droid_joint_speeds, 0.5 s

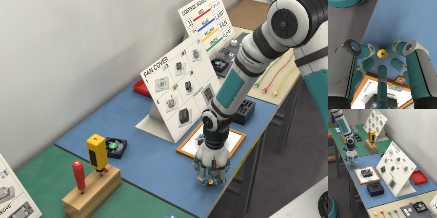R joints -3 34 124 0 21 8, 479 23 33, 1 0 -100, 100 -9 1, 32, tips 0 -24 147, 23 -7 146, 14 20 147, -14 19 146, -22 -7 147. Torso joints 707. Base. Camera -108 618 922, 66 -46 -59, -58 -82 -1

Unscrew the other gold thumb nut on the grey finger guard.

[0.16, -0.07, -0.03, -0.11, -0.23, 1.72, 0.79, 0.000, 0.000, 0.000, 0.000, 0.000, 0.000, 0.000, 0.000, 0.000, 0.000, 0.000, 0.000, 0.000, 0.000, 0.000, 0.000, 0.000, 0.000, 0.000]
